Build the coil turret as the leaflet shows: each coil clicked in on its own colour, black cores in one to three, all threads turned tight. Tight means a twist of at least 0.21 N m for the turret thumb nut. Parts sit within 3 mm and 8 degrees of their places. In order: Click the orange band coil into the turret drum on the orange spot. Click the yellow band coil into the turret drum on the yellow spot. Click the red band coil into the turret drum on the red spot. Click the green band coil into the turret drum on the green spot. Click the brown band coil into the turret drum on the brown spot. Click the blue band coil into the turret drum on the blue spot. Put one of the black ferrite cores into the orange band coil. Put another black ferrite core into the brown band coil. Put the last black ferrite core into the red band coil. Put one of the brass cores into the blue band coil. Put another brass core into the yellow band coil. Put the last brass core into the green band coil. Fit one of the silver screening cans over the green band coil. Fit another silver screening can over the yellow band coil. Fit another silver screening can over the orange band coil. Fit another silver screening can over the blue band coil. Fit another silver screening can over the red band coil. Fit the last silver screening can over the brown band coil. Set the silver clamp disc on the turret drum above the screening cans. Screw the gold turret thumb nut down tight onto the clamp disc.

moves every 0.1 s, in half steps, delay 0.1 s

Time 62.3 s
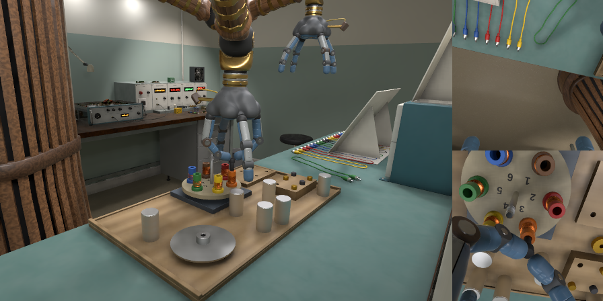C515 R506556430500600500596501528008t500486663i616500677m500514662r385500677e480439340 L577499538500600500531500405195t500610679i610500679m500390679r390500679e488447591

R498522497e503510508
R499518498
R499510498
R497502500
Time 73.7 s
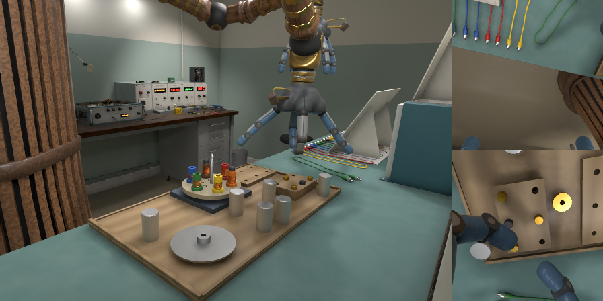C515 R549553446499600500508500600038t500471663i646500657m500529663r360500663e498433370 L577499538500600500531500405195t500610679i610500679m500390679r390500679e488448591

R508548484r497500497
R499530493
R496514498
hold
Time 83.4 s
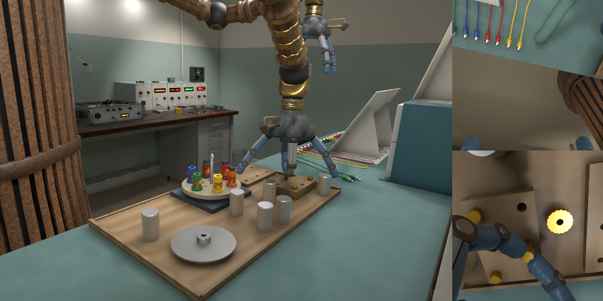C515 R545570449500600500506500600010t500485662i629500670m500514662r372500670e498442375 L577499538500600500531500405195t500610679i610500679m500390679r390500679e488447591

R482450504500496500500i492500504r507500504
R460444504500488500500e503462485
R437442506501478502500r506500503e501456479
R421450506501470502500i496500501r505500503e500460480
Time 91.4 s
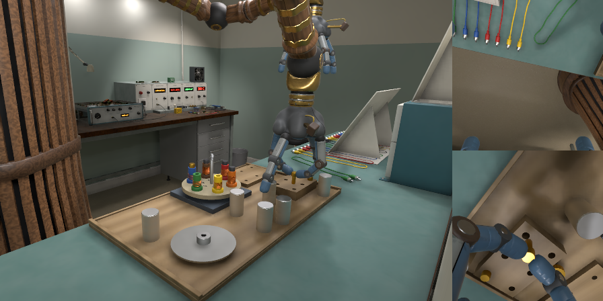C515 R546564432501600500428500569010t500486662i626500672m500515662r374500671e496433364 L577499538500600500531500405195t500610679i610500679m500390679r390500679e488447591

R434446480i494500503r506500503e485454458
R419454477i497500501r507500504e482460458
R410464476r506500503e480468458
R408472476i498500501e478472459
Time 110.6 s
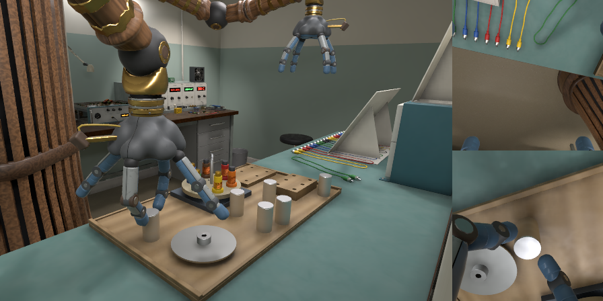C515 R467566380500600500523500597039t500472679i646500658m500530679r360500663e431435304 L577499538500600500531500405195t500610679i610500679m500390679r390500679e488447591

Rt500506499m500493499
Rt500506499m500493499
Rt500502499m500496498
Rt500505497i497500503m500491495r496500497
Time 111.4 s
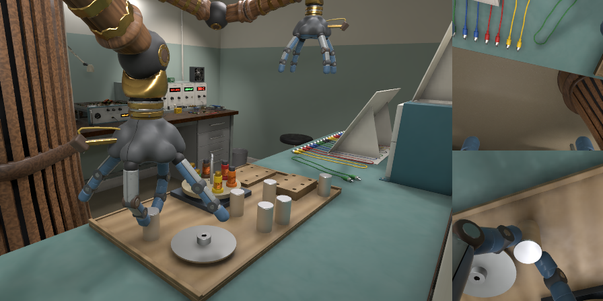C515 R467566380500600500523500597027t500477679i639500663m501524679r360500663e431435304 L577499538500600500531500405195t500610679i610500679m500390679r390500679e488447591

R511464530i492500505r507500505
R522454554i492500505r505500503
R529448573i492500505
R534446585500500500500i492500505r503500502
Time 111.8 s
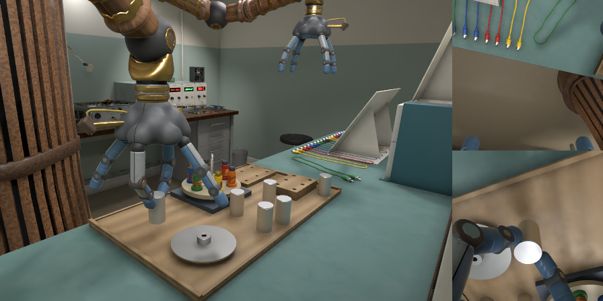C515 R470559387500600500523500597027t500478679i630500669m500524679r370500670e436433305 L577499538500600500531500405195t500610679i610500679m500390679r390500679e488447591

R536448589i492500505r505500503
R535450590i491500504r506500503
R536456589i492500504r503500502
R533466581r503500501e577508557
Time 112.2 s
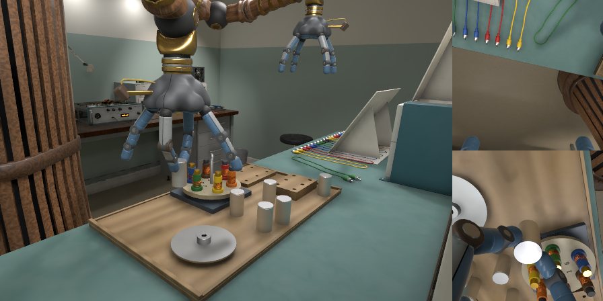C515 R478547406500600500524500597027t500478679i621500674m500524679r375500673e452435314 L577499538500600500531500405195t500610679i610500679m500390679r390500679e488447591

R527476570r504500502
R518492549r502500501
R508508524r503500501
R502508509
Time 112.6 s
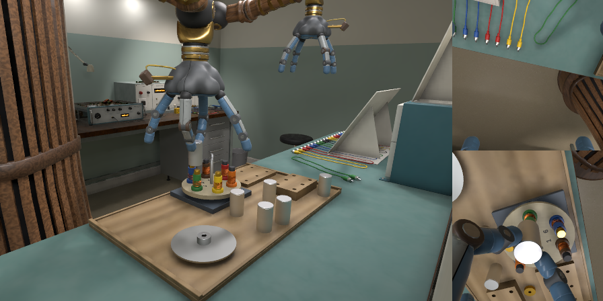C515 R485542421500600499524501597027t500478679i616500677m500524679r379500675e466438325 L577499538500600500531500405195t500610679i610500679m500390679r390500679e488447591

hold
Rr504500501
hold
R499500498
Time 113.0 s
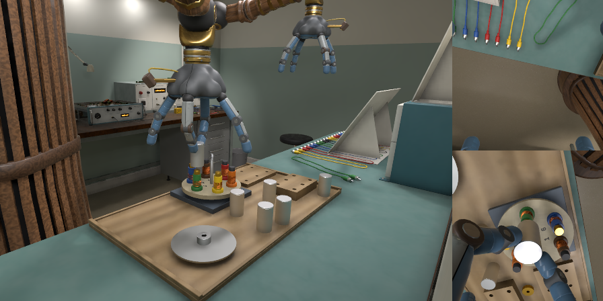C515 R485543422500600500524500597027t500478679i616500677m500524679r382500676e467439326 L577499538500600500531500405195t500610679i610500679m500390679r390500679e488447591

R498506497
R496516495
R498530497
R496542498
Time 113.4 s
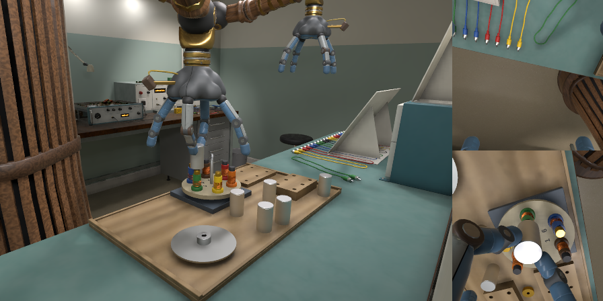C515 R485545422500600500523500597027t500478679i616500677m500524679r385500677e466440326 L577499538500600500531500405195t500610679i610500679m500390679r390500679e488447591

R496546498
R497542500
R497530500
R498520501
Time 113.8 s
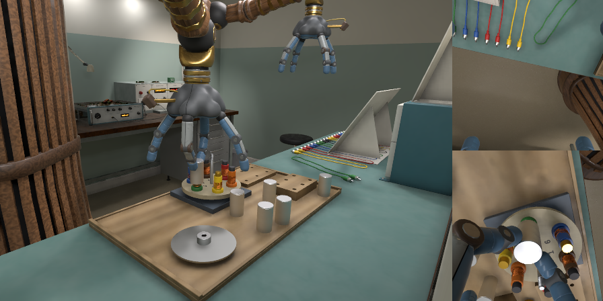C515 R485555421500600500523500597027t500478679i616500677m500524679r385500677e465446327 L577499538500600500531500405195t500610679i610500679m500390679r390500679e488447591

R497512500
R497508500
hold
hold
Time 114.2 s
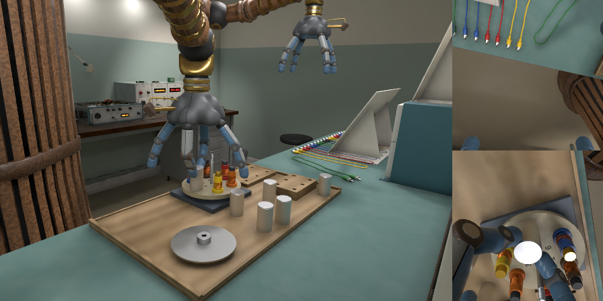C515 R485559421500600500524500597027t500478679i616500677m500524679r385500677e465448327 L577499538500600500531500405195t500610679i610500679m500390679r390500679e488447591

hold
Rt500504498m500494497
R497496500t500499500m500499500
R497492500m500501500
R499488498t500499500m500502500
R498476497t500498500m500502500e506480498
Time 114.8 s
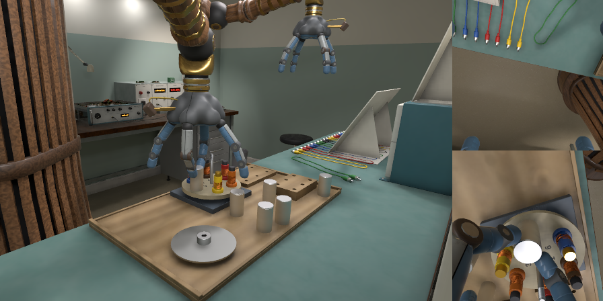C515 R485558422500600500523500597030t500476679i616500677m500525679r385500677e465448327 L577499538500600500531500405195t500610679i610500679m500390679r390500679e488447591

R499464493t500497500i502500499m500503500r498500499e505470494
R504456479500498500500t500491500i514500493m500508500r487500493
R507456464500494500500t500489500i517500491m500510500r483500491
R522474450500492500500i520500487r478500487
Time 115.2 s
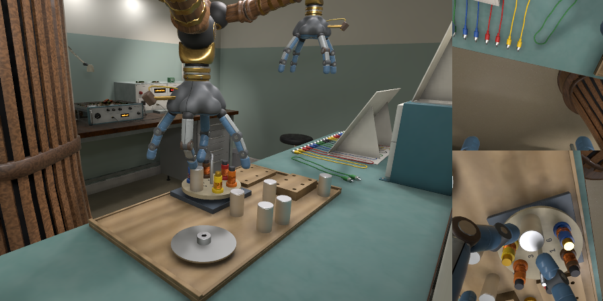C515 R486551419500600500523500597037t500472679i619500676m500529679r382500675e465442325 L577499538500600500531500405195t500610679i610500679m500390679r390500679e488447591

R537496443500488500500i515500489
R556520451500486500500i513500490r488500492
R570536463500486500500i509500493r492500493
R572540485500488500500i506500495r494500495e528506523
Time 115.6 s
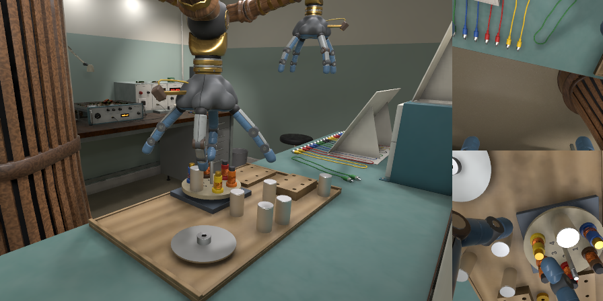C515 R494550408500600500514500599054t500464679i640500662m500537679r360500663e461434320 L577499538500600500531500405195t500610679i610500679m500390679r390500679e488447591

R562536502500490500500
R542526508
R521516507500498497500
R507506502
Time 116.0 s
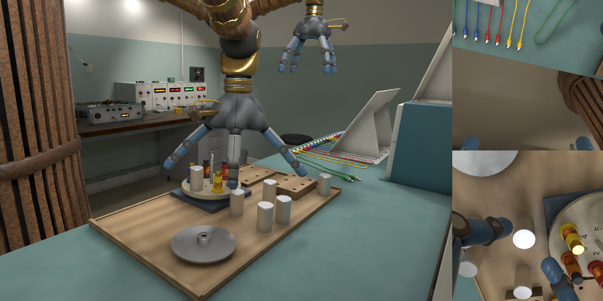C515 R508558407499600500507500600054t500463679i645500658m500537679r354500658e467437325 L577499538500600500531500405195t500610679i610500679m500390679r390500679e488447591

hold
hold
hold
R498520501t500503500m500496500
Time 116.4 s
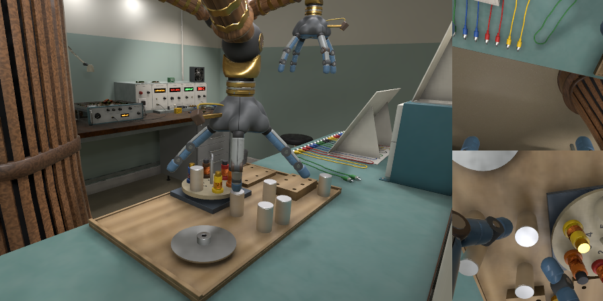C515 R509559407500600500507500600054t500463679i646500657m500537679r354500658e467438326 L577499538500600500531500405195t500610679i610500679m500390679r390500679e488447591

R501538502t500505500m500494500
R498538501t500505500m500494500
R499528498t500505500m500493499
R497514500t500505500m500493499
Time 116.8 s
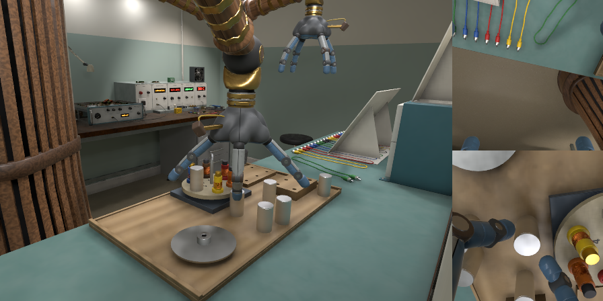C515 R509565408500600500507500600045t500468679i646500657m500533680r354500658e467442327 L577499538500600500531500405195t500610679i610500679m500390679r390500679e488447591

R497504500t500505500m500494500
Rt500505500m500495500
Rt500505500m500495500
Rt500506500m500494500
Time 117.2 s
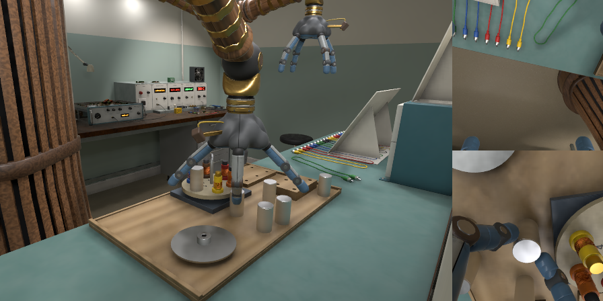C515 R509567408500600500507500600033t500473679i646500657m500526679r354500658e467444328 L577499538500600500531500405195t500610679i610500679m500390679r390500679e488447591

Rt500501499m500498499
Rt500504497i498500502m500494496r502500502
R497492500t500506496i494500505m500489494r507500506
R497482500t500509496i492500506m500487494
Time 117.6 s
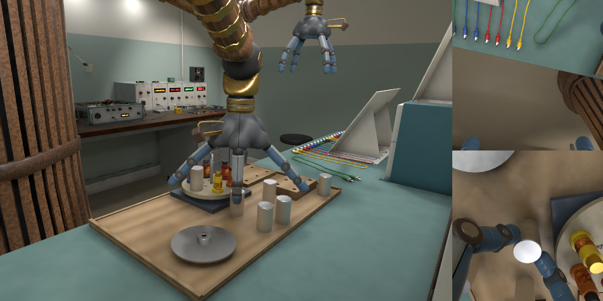C515 R509567408500600500507500600029t500475680i646500657m500524680r354500658e467444328 L577499538500600500531500405195t500610679i610500679m500390679r390500679e488447591

R497468500t500508496i492500506m500488494r508500506e508478501
R498454501i492500506r508500506e510468500
R495434506500502500500i492500505r508500506
R489420511498504501500i492500505r508500505
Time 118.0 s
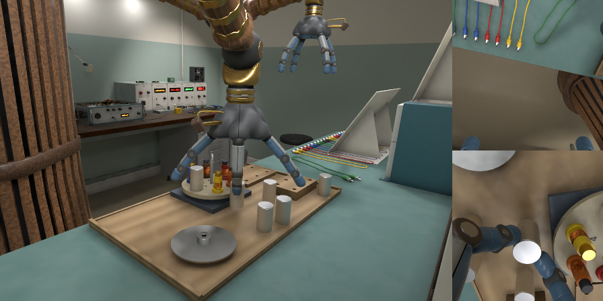C515 R509561408501600500507500600027t500476679i637500664m500523679r363500665e468439326 L577499538500600500531500405195t500610679i610500679m500390679r390500679e488447591

R476422521500508500500i492500505r508500505
R466434531500512500500i493500504r508500505e507472499
R462458540500516500500i493500504r508500505
R459482545501518502500i493500504r508500504
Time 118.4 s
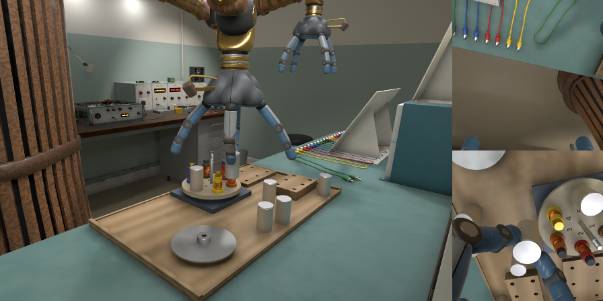C515 R506546411501600500512500599027t500476679i628500670m500523678r372500671e468431324 L577499538500600500531500405195t500610679i610500679m500390679r390500679e488447591

R467500536501514502500
R479510519498508501500i495500503r504500502
R489508509i495500503r504500502
hold
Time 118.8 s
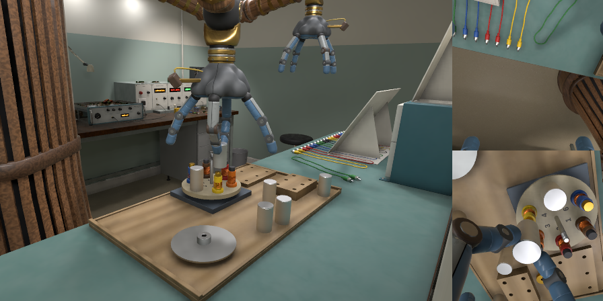C515 R498543419500600499523500597027t500476679i621500674m500523678r381500675e470434327 L577499538500600500531500405195t500610679i610500679m500390679r390500679e488447591

hold
hold
R496506498
R495516496
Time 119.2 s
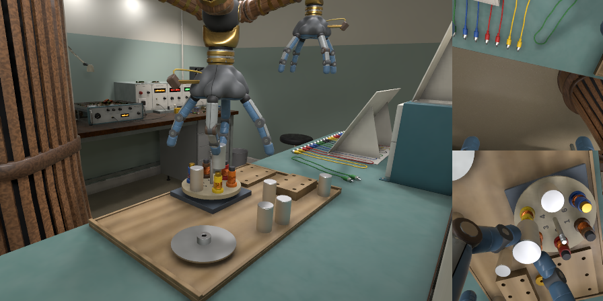C515 R498544420500600499523501597027t500476679i617500677m500523678r384500677e470434327 L577499538500600500531500405195t500610679i610500679m500390679r390500679e488447591

R496530498
R497542500
R499546498
R497542500e502524509
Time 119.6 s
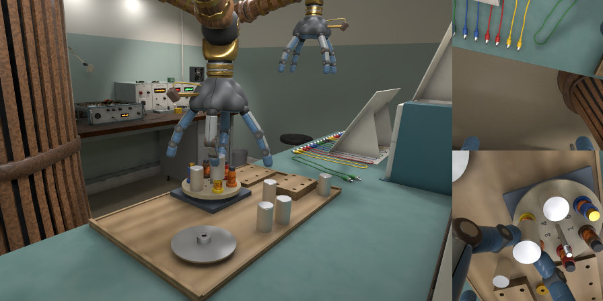C515 R498552419500600499523501597027t500476679i617500677m500523678r384500677e469439328 L577499538500600500531500405195t500610679i610500679m500390679r390500679e488447591

R497530500e503514508
R497520500
R497512500
R497508500
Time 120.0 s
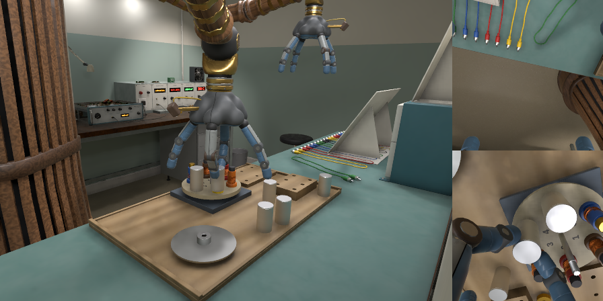C515 R498558419500600500523500597027t500476679i617500677m500523678r384500677e469443330 L577499538500600500531500405195t500610679i610500679m500390679r390500679e488447591

hold
hold
hold
Rt500504498i499500500m501495497
R499496498t500499500i499500500m500499500
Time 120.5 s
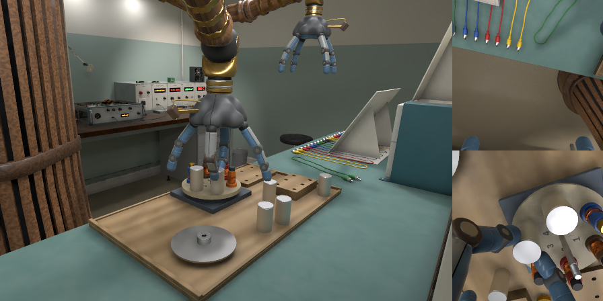C515 R498559419500600499523500597027t500476679i617500677m500523678r384500677e469444330 L577499538500600500531500405195t500610679i610500679m500390679r390500679e488447591

R499492498i501500500m500501500
R497486500t500498500i501500500m500501500
R500478497t500498500m500502500
R505470491500498500500t500497500m500503500
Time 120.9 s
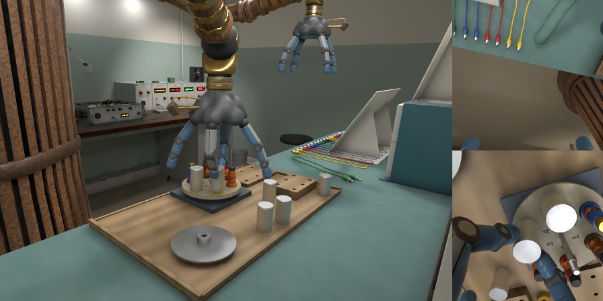C515 R498557419500600499523501597031t500474679i617500677m500525679r384500677e469443329 L577499538500600500531500405195t500610679i610500679m500390679r390500679e488447591

R517468479500492500500t500492500i512500494m500509500r488500493
R530472464500486500500t500491500i517500490m500511500r483500490
R545488444500480500500i519500489r480500488
R557504430500476500500i515500489r481500487e493464485
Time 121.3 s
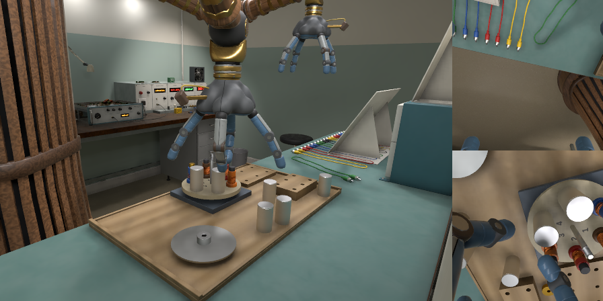C515 R503551413500600499516501599048t500465679i629500670m500533679r372500671e469436327 L577499538500600500531500405195t500610679i610500679m500390679r390500679e488447591

R560514428503476500500i513500490
R560520430502476499500i506500495r491500493
R553524438499478498500i503500497r495500496
R542524450499482498500i505500496
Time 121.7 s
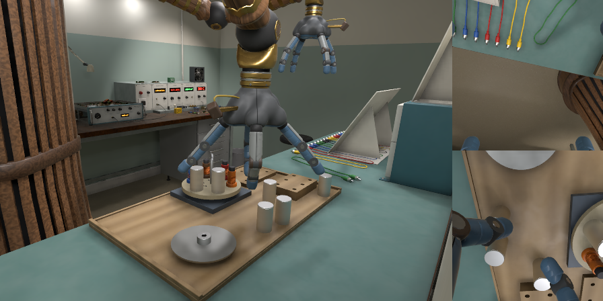C515 R517555398500600500497500600053t500464679i641500662m500536679r356500659e466431323 L577499538500600500531500405195t500610679i610500679m500390679r390500679e488447591

R527518466500488500500i504500496
R514512482
R505506494499498498500
hold
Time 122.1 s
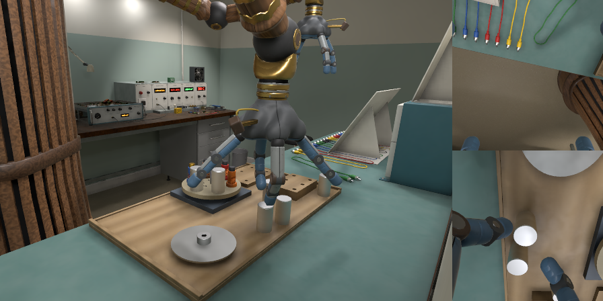C515 R523559391500600500489500599053t500464679i645500658m500536679r354500658e466432323 L577499538500600500531500405195t500610679i610500679m500390679r390500679e488447591

hold
hold
R499518498t500503500m500497500
R499536498t500505500m500495500e511522514
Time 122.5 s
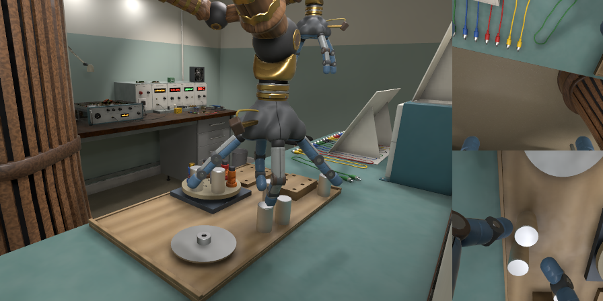C515 R523559391500600500489500599053t500464679i646500658m500536679r354500658e466432323 L577499538500600500531500405195t500610679i610500679m500390679r390500679e488447591

R499538498t500505500
R500526500t500505500m500495500
R497514502t500505500m500495500
R497504500t500505500m500495500
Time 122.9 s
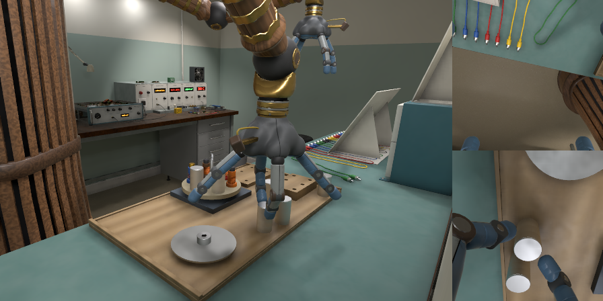C515 R523567391500600500489500599042t500470679i646500658m500531679r354500658e467436325 L577499538500600500531500405195t500610679i610500679m500390679r390500679e488447591

Rt500505500m500495500
Rt500505500m500495500
Rt500505500m500495500
Rt500505500m500494500
